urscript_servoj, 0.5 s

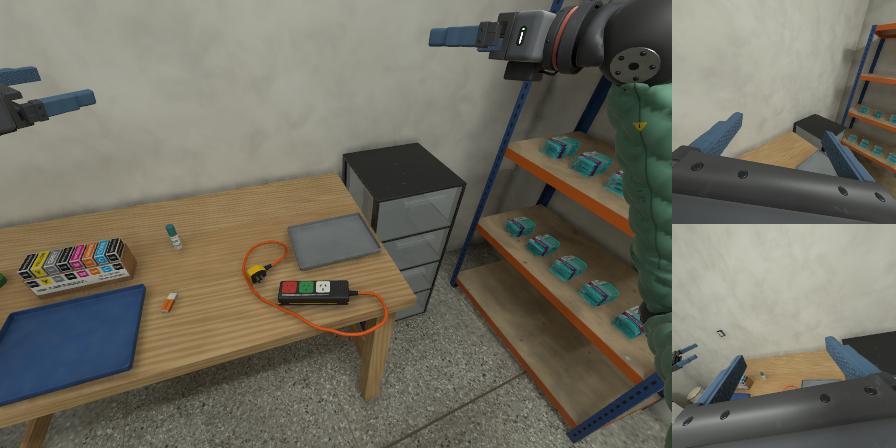R joints 44 47 -3 141 -122 74 37, 626 -255 659, 86 50 -14, 48 -86 -16, 110. L joints 26 60 2 131 -115 47 7, 702 360 597, 86 -50 -8, -50 -85 -17, 110. Torso joints 772. Camera 145 -9 742, 76 -10 -64, -12 -99 0
servoj([0.7694, 0.8157, -0.0468, 2.4552, -2.1237, 1.2987, 0.6523]) # right
rq_move(0) # right
servoj([0.4527, 1.0452, 0.0376, 2.2785, -2.0101, 0.8203, 0.1150]) # left
rq_move(0) # left
set_torso([0.772])

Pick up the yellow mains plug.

servoj([0.6644, 0.7843, -0.1311, 2.3917, -2.0114, 1.1400, 0.3671]) # right
rq_move(24) # right
servoj([0.5155, 0.9800, -0.0367, 2.2362, -1.9380, 0.9784, 0.4165]) # left
rq_move(135) # left
